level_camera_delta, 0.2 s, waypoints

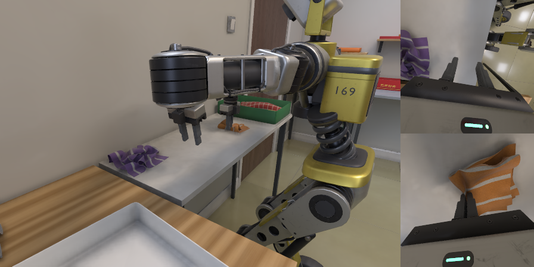R 145 395 1132, 1 100 0, 63 -1 78, 3. L -25 289 718, 15 97 19, 79 -1 -61, 42. Base. Camera 413, 0 35 94, 100 -1 0

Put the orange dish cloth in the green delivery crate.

R501488503503500499497 L500500500 B500500500
